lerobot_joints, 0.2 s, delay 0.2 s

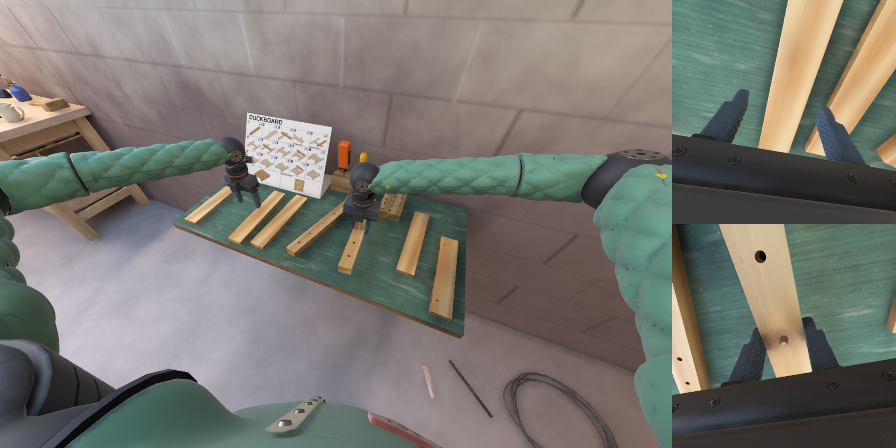R joints 87 26 -102 109 -97 78 -87, 673 35 82, 0 0 -100, -16 -99 0, 39. L joints 82 68 -94 104 84 -79 25, 730 467 90, 0 -1 -100, -20 -98 0, 73. Torso joints 686. Base. Head 11 45. Camera 144 20 647, 68 13 -72, 18 -98 0
{"right_j1.pos": 87.5, "right_j2.pos": 26.1, "right_j3.pos": -102.5, "right_j4.pos": 108.7, "right_j5.pos": -97.3, "right_j6.pos": 77.7, "right_j7.pos": -87.2, "right_grip.pos": 36, "left_j1.pos": 81.9, "left_j2.pos": 67.9, "left_j3.pos": -94.1, "left_j4.pos": 104.2, "left_j5.pos": 83.9, "left_j6.pos": -79.0, "left_j7.pos": 25.2, "left_grip.pos": 66, "t1.pos": 686.5, "forward.pos": 0.0, "left.pos": 0.0, "turn_left.pos": 0.0, "pan.pos": 10.6, "tilt.pos": 45.3}

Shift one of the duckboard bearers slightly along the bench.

{"right_j1.pos": 85.5, "right_j2.pos": 25.9, "right_j3.pos": -103.5, "right_j4.pos": 108.6, "right_j5.pos": -99.6, "right_j6.pos": 76.6, "right_j7.pos": -83.4, "right_grip.pos": 27, "left_j1.pos": 81.9, "left_j2.pos": 67.8, "left_j3.pos": -94.1, "left_j4.pos": 104.1, "left_j5.pos": 83.9, "left_j6.pos": -79.0, "left_j7.pos": 25.2, "left_grip.pos": 66, "t1.pos": 686.5, "forward.pos": 0.0, "left.pos": 0.0, "turn_left.pos": 0.0, "pan.pos": 10.5, "tilt.pos": 45.3}
